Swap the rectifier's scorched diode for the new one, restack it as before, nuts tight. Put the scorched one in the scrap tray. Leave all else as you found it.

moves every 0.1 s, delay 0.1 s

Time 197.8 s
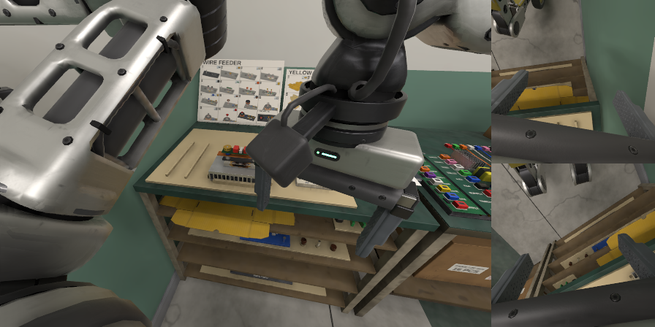C535 R518543287500600500415500552110e584498261 L411541309500600500414500552110e483488316 E531536

hold
L501500496
L501500491
L503500480
L504500468
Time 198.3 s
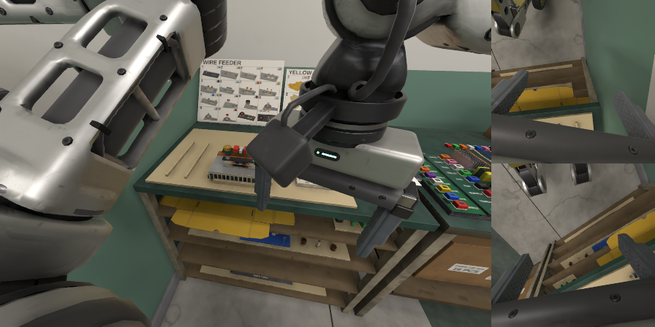C535 R518543287500600500415500552110e584498261 L411541305500600500414500552110e483487315 E531536

L506500457
L507500449
L507500449e494481486
L506500454e493481486
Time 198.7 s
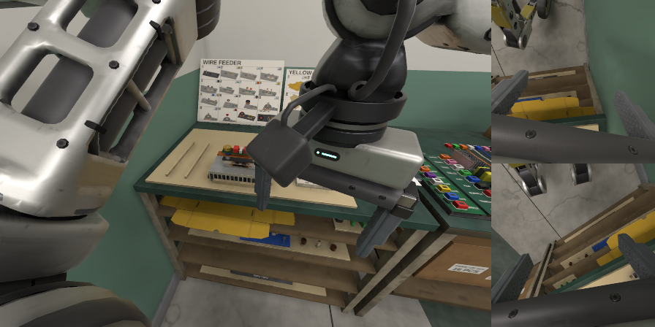C535 R518543287500600500415500552110e584498261 L414541285500600501414499552110e481481310 E531536

L505500464
L503500476
L502500488
L501500496
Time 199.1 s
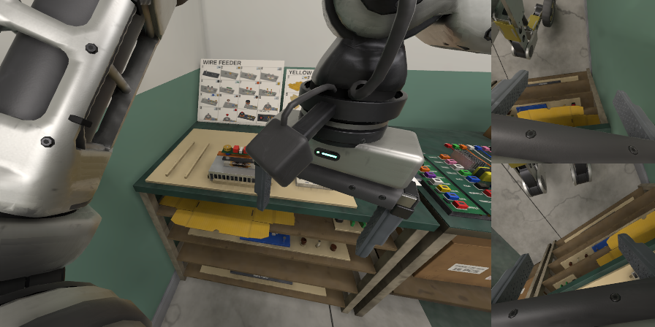C535 R518543287500600500415500552110e584498261 L416541274500600501414500552110e479476307 E531536

L500500499
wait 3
B501500501
B504500507
B510500519
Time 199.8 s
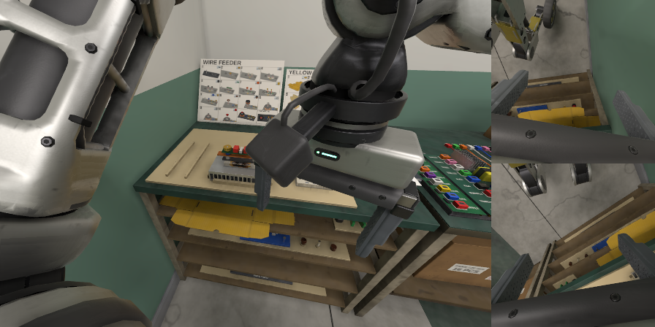C535 R518543287500600500415500552110e584498261 L416541274500600500414500552110e479476307 E531536

B517500532
B523501544
L500500500 B529502554
R499500501 B534502563
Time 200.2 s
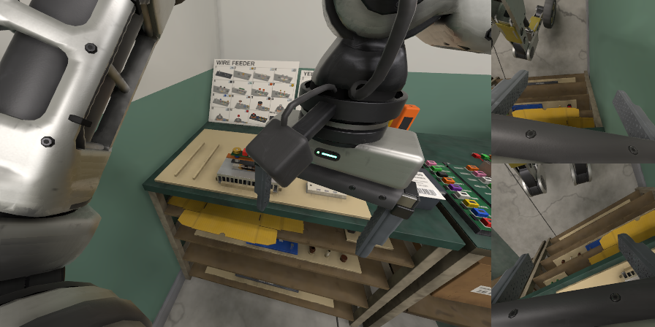C535 R518543287500600500415500552110e584498261 L416541274500600500414500552110e479476307 E531536

B537502570
L500500500 B539503575
B541503577
B541503577
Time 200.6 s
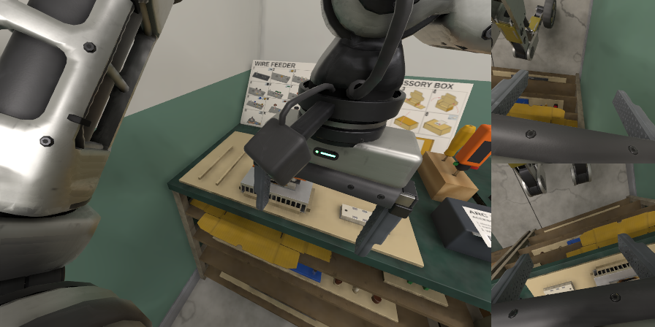C535 R517543287500600500415500552110e584498265 L416541274500600500414500552110e477476308 E531536

R500500500 B540503575
B537503571
B534502565
B530501557
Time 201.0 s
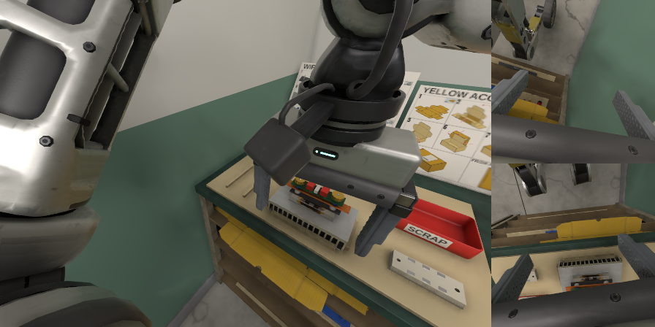C535 R517543287500600500415500552110e584498264 L416541273500600500414500552110e478476308 E531536

B524501546
B518501535
R500500499 B512501523
L500500500
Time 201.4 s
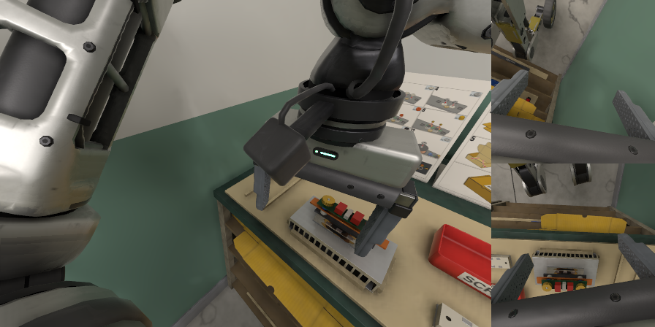C535 R517543287500600500415500552110e584498261 L416541273500600500414500552110e479476307 E531536

hold
L500500500
hold
hold
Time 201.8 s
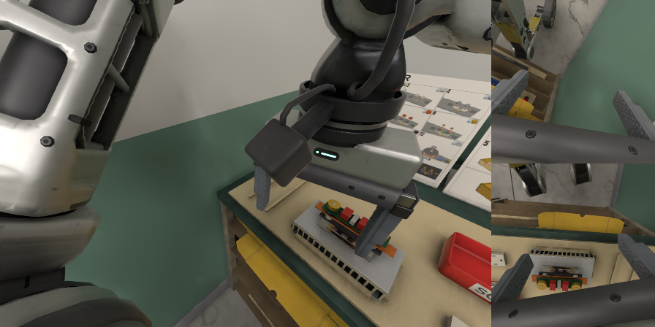C535 R517543287500600500415500552110e584498261 L416541274500600500414500552110e479476307 E531536

hold
E499500
E486502
E460506
E426511
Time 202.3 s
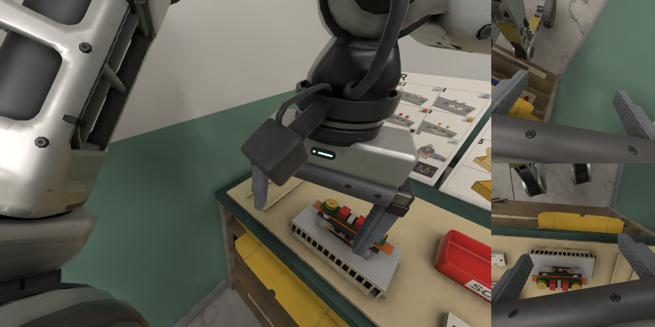C536 R514543288500600500412500547110e582498265 L414541269500600500412500547110e475476306 E528536

E394515
E370519
E358520
E359520
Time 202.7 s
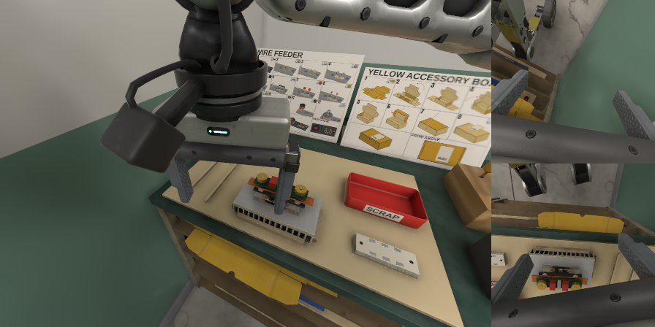C539 R489542290500600500400500507110e560497297 L405540232500600500400500507110e446475290 E504540

E373518
E399515
E434510
hold
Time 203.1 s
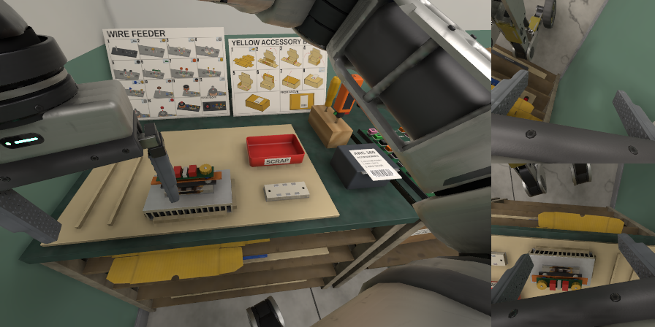C544 R459540278500600500411500454110e516495321 L418538184500600500411500454110e422473255 E472544

hold
hold
hold
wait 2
R501502505500507500460
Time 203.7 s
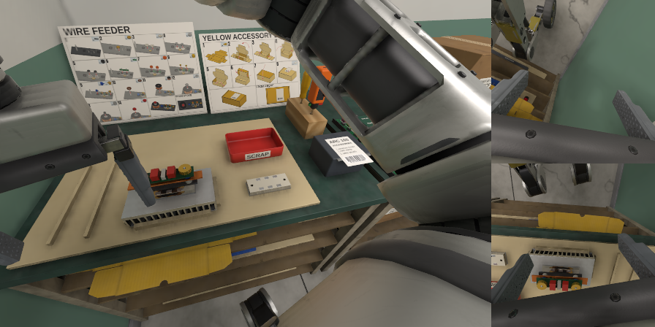C544 R457540276500600500414500449110e512495322 L420538180500600500414500449110e421473251 E470545

R502505511500517500460
R503508519500528500460
R504511526500537500460
R504512529500541500465
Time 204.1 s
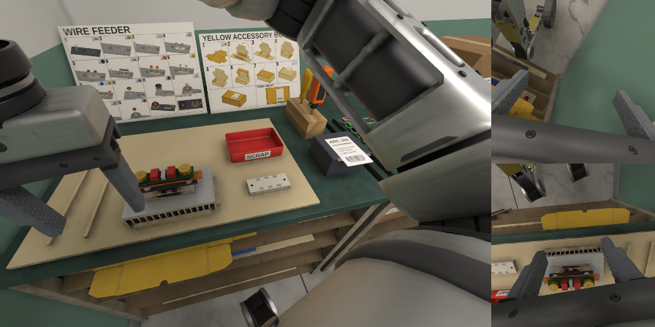C544 R458542280500600500404500471068e515495324 L420538180500600500414500449110e421473252 E470545

R504512529500542500500
R504512528500543500500e519498506
R504513529500543500500e518497505
R505512529500543500500
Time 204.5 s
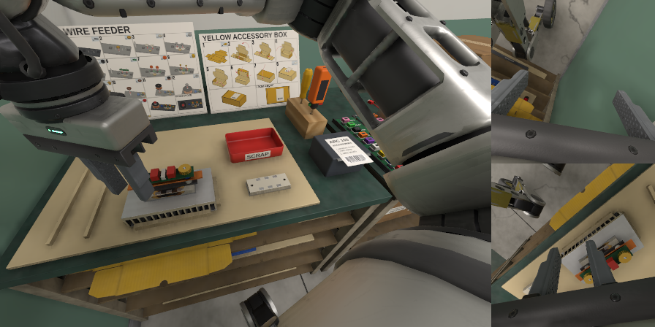C544 R460548294500600500408500539033e525495328 L420538180500600500414500449110e421473251 E470545

R505512529501543500500
R504512529501542500500
R504512529500542500500
R505513528500543500500
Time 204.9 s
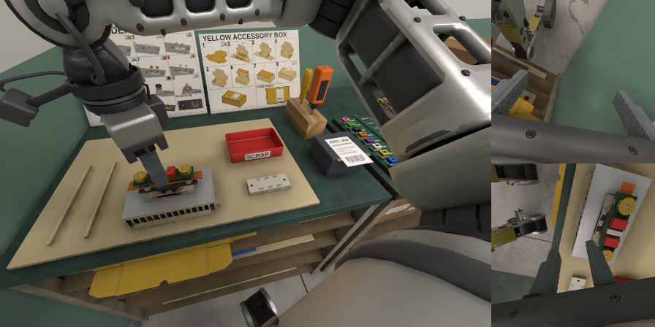C544 R462553307500600500449500586033e531496330 L420538180500600500414500449110e421473251 E470545

R505513529500543500500
R504512528500542500500e509500501
R504511526500539500500e508499501
R503510518501528500500
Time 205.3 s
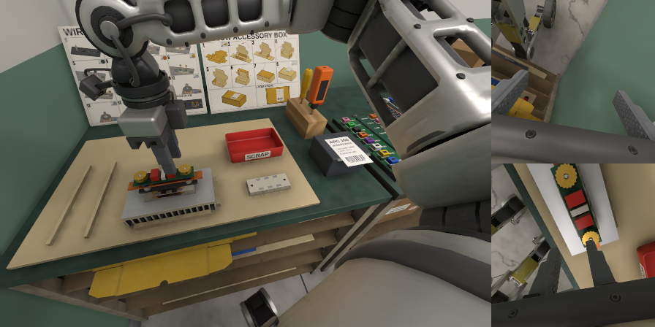C544 R464558317500600499502501600033e534497330 L420538180500600500414500449110e421473251 E470545

R502510511501515500500
R500507504500506500500
R500502501
hold
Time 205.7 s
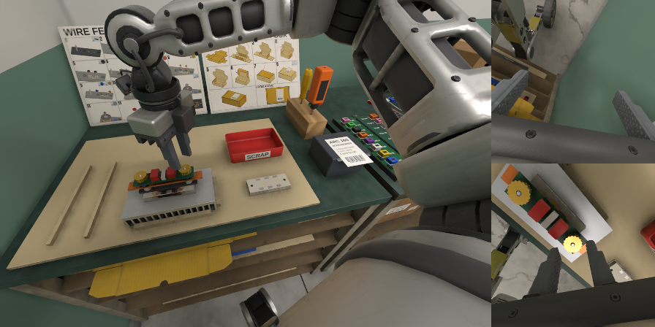C544 R464562323500600500530500595033e535498331 L420538180500600500414500449110e421473251 E470545

hold
hold
R500506499
R501511499
R501513499
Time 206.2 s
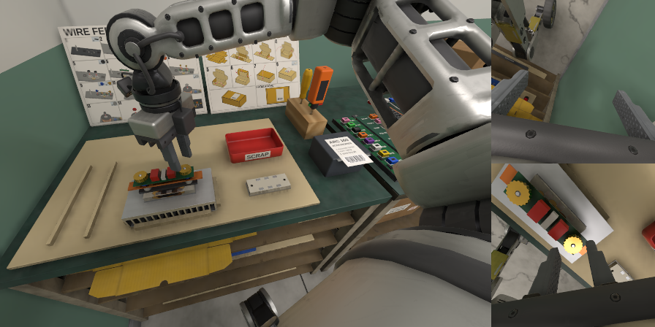C544 R465565322500600500530500596033e535499331 L420538180500600500414500449110e421473251 E470545

R500511500
R499510500
R500509500
R500507500
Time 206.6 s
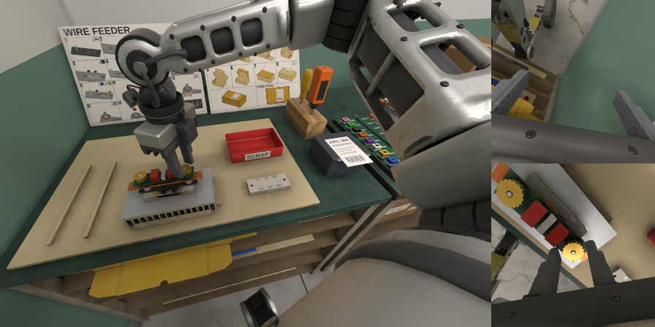C544 R465568322500600500530500595033e535500332 L420538180500600500414500449110e421473251 E470545

R500504500500500500467
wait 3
R500501500
R500506500
R500511500500496500500
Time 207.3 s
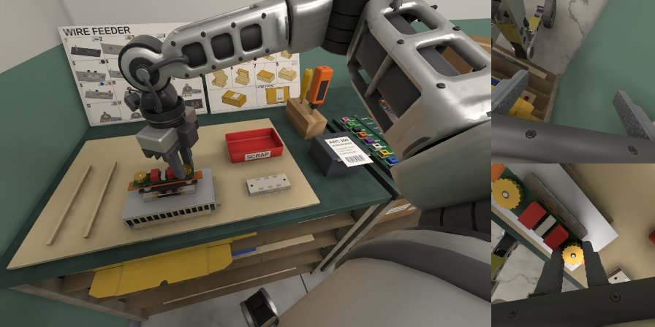C544 R465570322500600500530500595025e535501332 L420538180500600500414500449110e421473252 E470545

R500512500500480500500
R500512500500463500500
R501511500500454499500
R501510500500452499500e500508502
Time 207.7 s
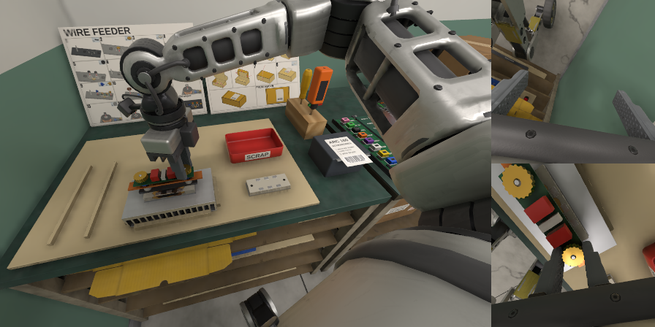C544 R464571323499600500495500600025e535504333 L420539180500600500414500449110e421473252 E470545

R501510500500451499500e500507502
R501509501500454499500e500508502
R501504501500470500500
R501499501500488500510
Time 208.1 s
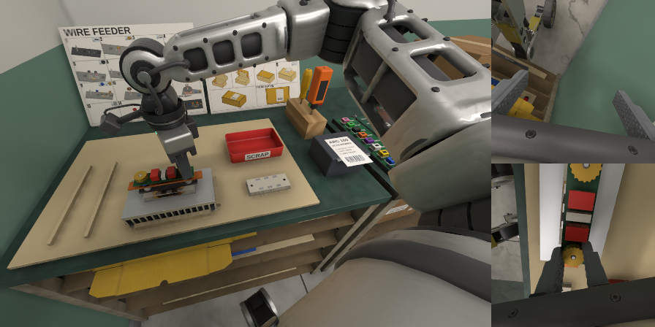C544 R464570322500600500440500580024e535505334 L420538180500600500414500449110e421473252 E470545

R501497501500497500509
hold
R500499500500500500500
R500500500500503500500
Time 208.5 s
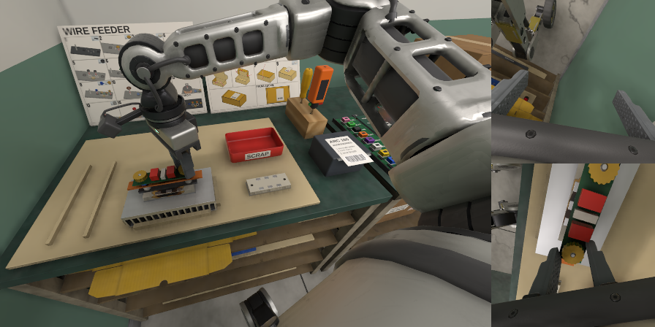C544 R465569322500600500432500573033e535505333 L420538180500600500414500449110e421473252 E470545

R500500500500520500500
R499500500500537500500
R499500500500545500500
R500500500500547500500e499491497
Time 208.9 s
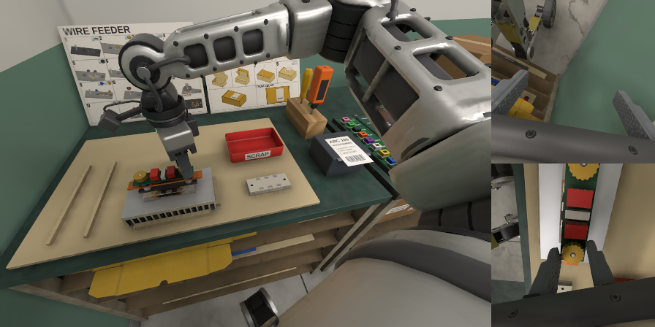C544 R465569322500600500454500589033e535504333 L420538180500600500414500449110e421473252 E470545

R500500500500548500500
R500500500500544500467
R500500500500528500500
hold
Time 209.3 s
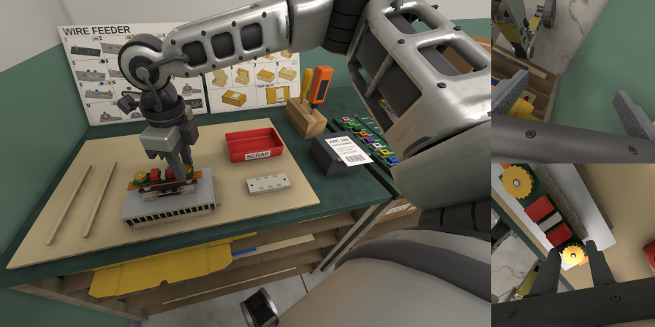C544 R465569322500600500525500597024e535501332 L420538180500600500414500449110e421473252 E470545

hold
R500501500
R500505500
R500509500500497500500
R500510500500481500500
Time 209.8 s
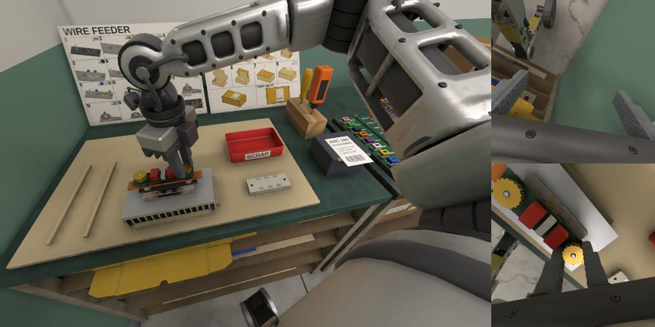C544 R464569323500600500529500596024e535501332 L420538180500600500414500449110e421473252 E470545

R501510500500463500500
R501510500500453499500
R501510500500451499500e499507502
R500510500500451499500
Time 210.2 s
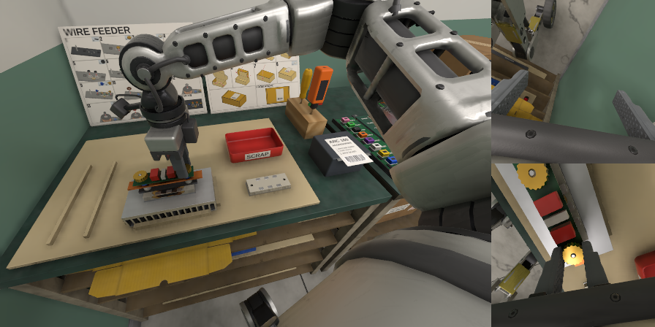C544 R464570323499600500477499597024e535503333 L420538180500600500414500449110e421473252 E470545

R500509500500455499500
R500505501500471499500
R500501501499488500510
R500500501499497500509
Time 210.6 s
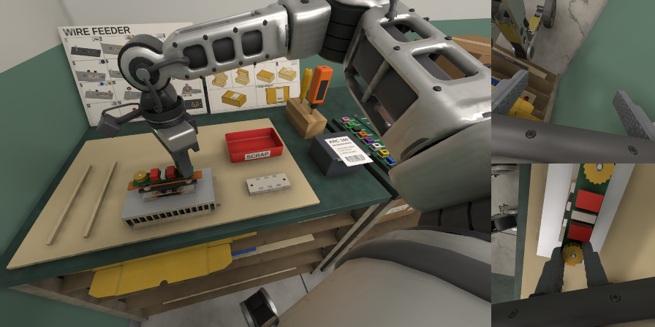C544 R464570322500600500434500575024e535504333 L420538180500600500414500449110e421473252 E470545

hold
hold
hold
hold
R500493500
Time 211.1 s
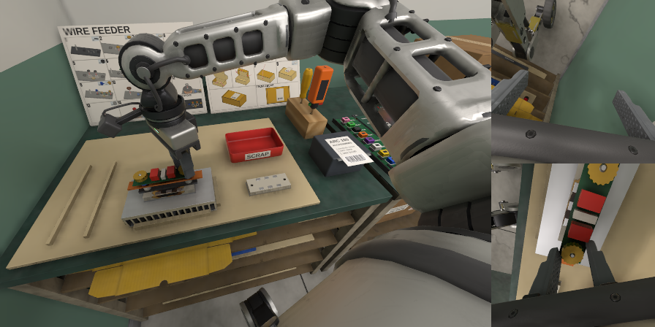C544 R465569322500600500432500573033e535505333 L420538180500600500414500449110e421473251 E470545

R500488500501504500500
R500490500501525500500
R500496500500548500500
R500500500499559500500e499489496
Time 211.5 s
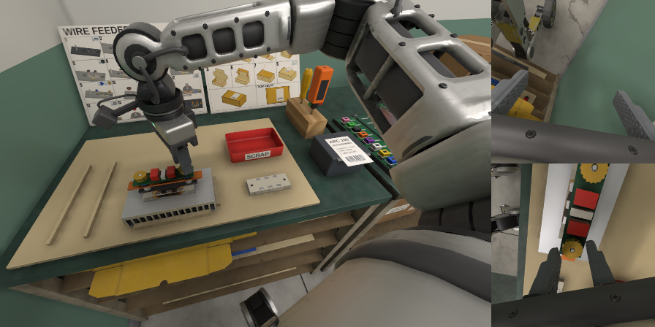C544 R465566323500600500443500582033e535503333 L420538180500600500414500449110e421473252 E470545

R500501500500560500476
R500500500500557500500
R500500500500554500500
R500500500500553500500
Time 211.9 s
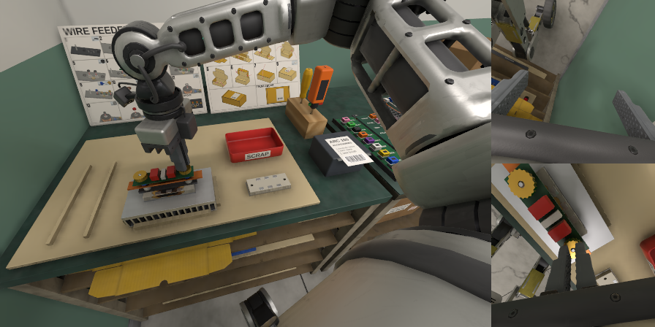C544 R465566322500600500534500594008e535498331 L420538180500600500414500449110e421473252 E470545

R500500500500553500500e498489495
R500500500500553500500
R500500500500553500500
R500500500500553500500
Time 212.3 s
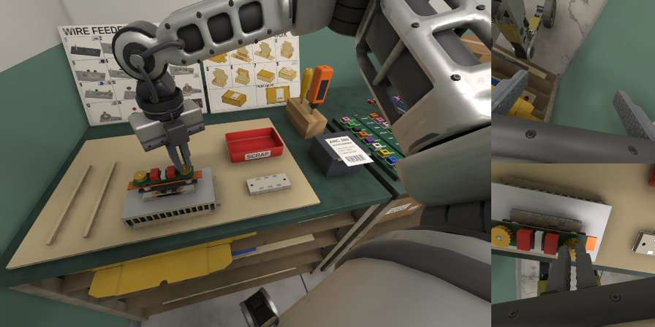C544 R465566323500600500586500551008e534494329 L420538180500600500414500449110e421473252 E470545

R500500500500553500500
R500500500500553500500e497487493
R500500500500552500500
R500500500500552500500
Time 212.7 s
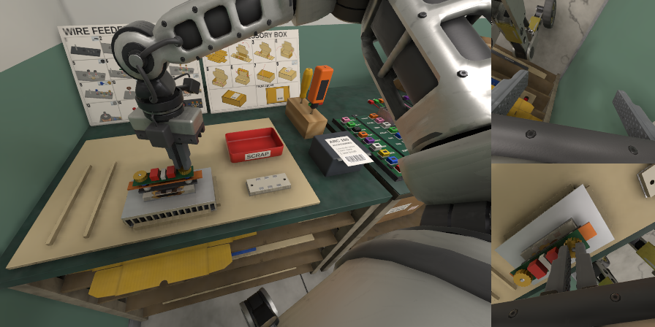C544 R465566322500600500594500467008e533489326 L420538180500600500414500449110e421473252 E470545

R500501500500549500500
R500504500500531500500
R500507500500508500500
R500506500500477500500
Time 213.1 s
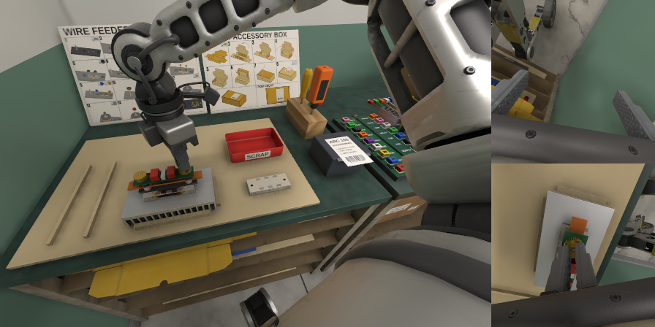C544 R465567322500600500563500422008e532486325 L420538180500600500414500449110e421473252 E470545

R500505500500452500500
R500505500500440500500e503514508
R500505500500438500500e503514508
R500505500500438500500e503514508
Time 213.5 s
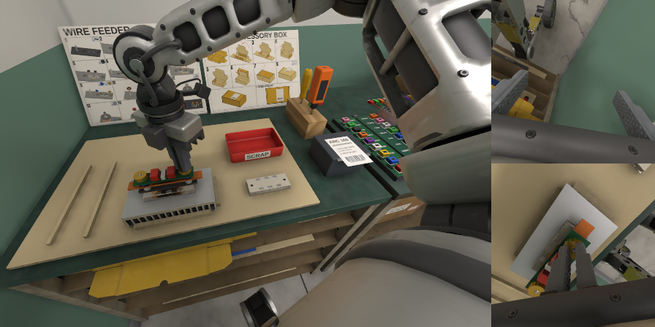C544 R464567322500600500594500467009e533490327 L420538180500600500414500449110e421473252 E470545

R500505501500438500500
R500505501500437500500
R500505501500437500500
R500505501500438500500
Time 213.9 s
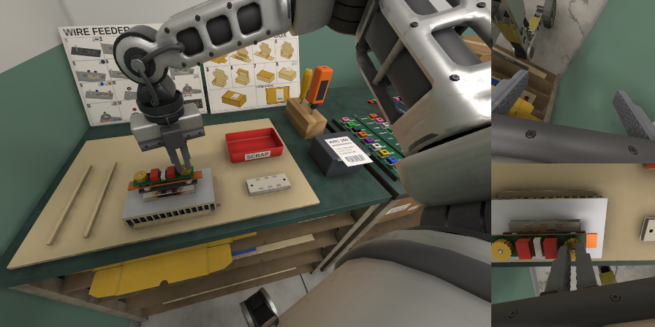C544 R465567322500600500579500562008e534497331 L420538180500600500414500449110e421473252 E470545

R500505501500438500500e502512505
R500505501500437500500e501510504
R500505501500437500500e501511504
R499505501500438500500e501512504
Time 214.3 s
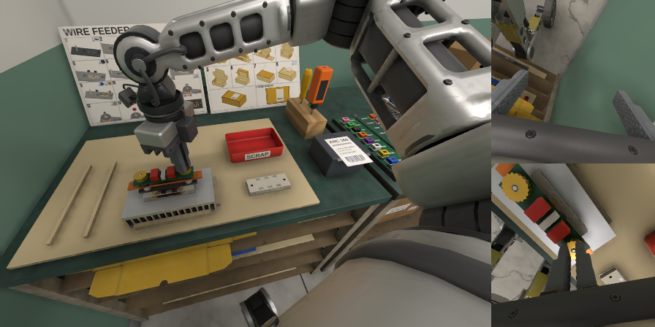C544 R465567322500600500500500600008e535500332 L420538180500600500414500449110e421473252 E470545

R499505501500438500500e500512504
R500505501500438500500e501511504
R500505501500437500500e501510503
R500505501500437500500
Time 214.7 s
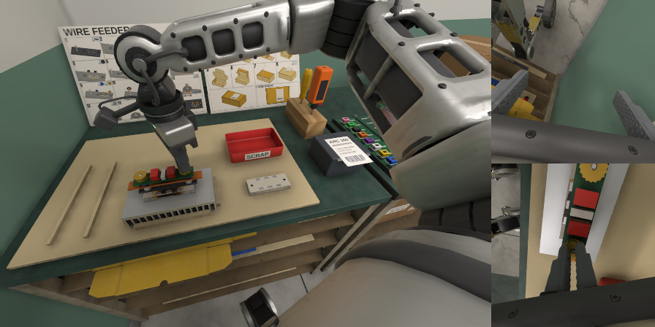C544 R465567322500600500430500571009e535503333 L420538180500600500414500449110e421473252 E470545

R499505501500438500500
R499505500500438500500
R499505500500438500500
R499505500500437500500e500507502
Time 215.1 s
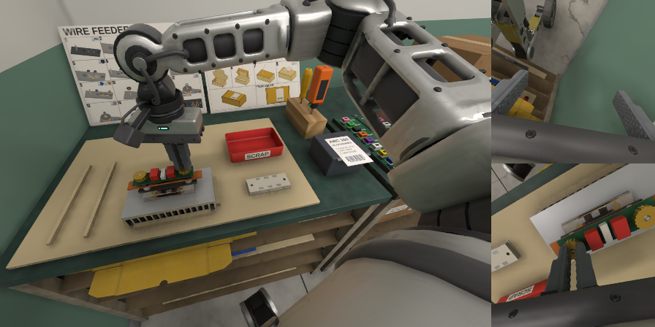C544 R465567322500600500401500490009e535507334 L420538180500600500414500449110e421473252 E470545

R500505501500437500500e501507502
R500505501500438500500e501508502
R500504501500442500500e500506501
R500501501500462500500e501504501
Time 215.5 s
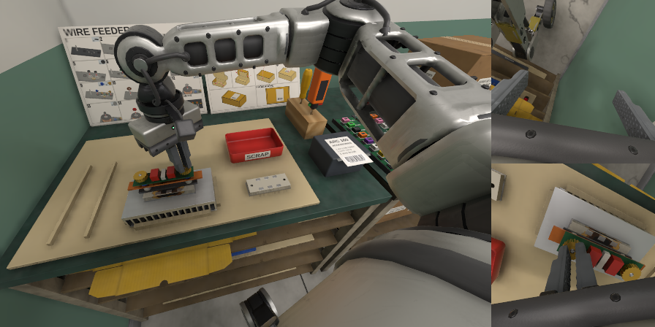C544 R465567322500600500455500411009e535510335 L420538180500600500414500449110e421473252 E470545

R499498501500489500500
R499497501500522500500
R500498500500547500500
R501499500500558500500e501491498
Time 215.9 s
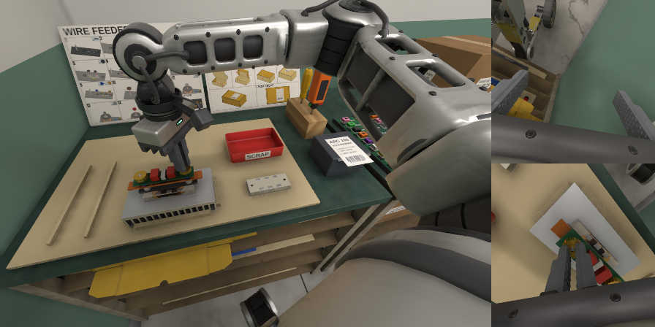C544 R465566322500600500454500411008e535509335 L420538180500600500414500449110e421473252 E470545

R501500501500561500500
R500500500500561500500
R499500500500561500500
R500500500500561500500
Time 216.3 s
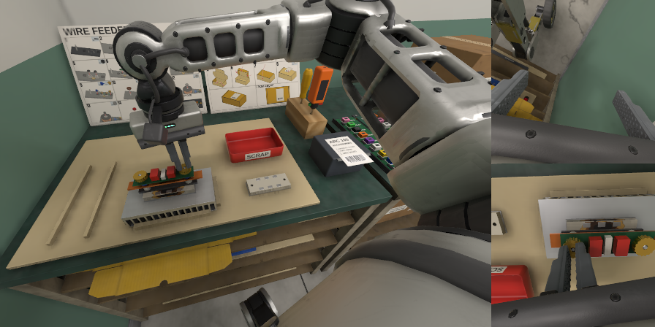C544 R465566322500600500402500480008e535506334 L420538180500600500414500449110e421473251 E470545

R500500500500561500500e500490497
R500500500500561500500
R500500500500561500500
R500500500500561500500
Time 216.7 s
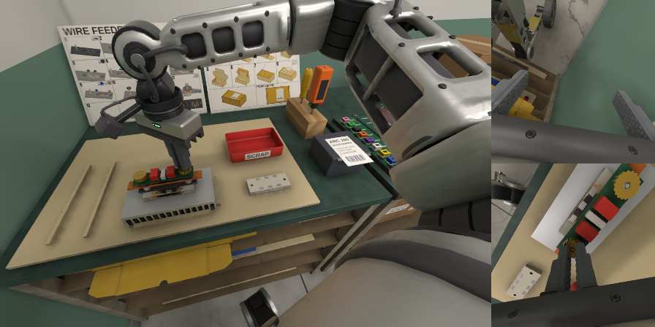C544 R465566322500600500416500555008e535503333 L420538180500600500414500449110e421473252 E470545

R500500500500561500500e499488496
R500500500500561500500
R500500500500561500500
R500500500500561500500
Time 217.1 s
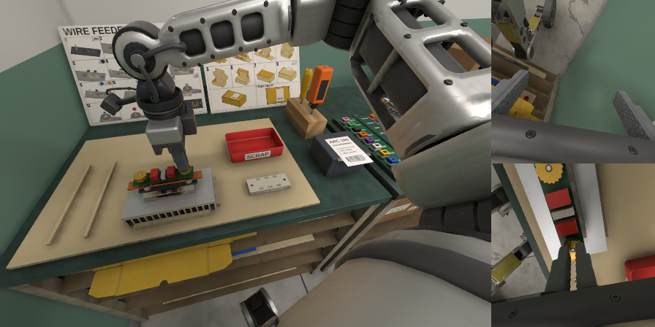C544 R465566323500600500491500600008e535499332 L420538180500600500414500449110e421473252 E470545

R500500500500561500500
R500500500500561500500e498487494
R500500500500561500500
R500500500500561500500
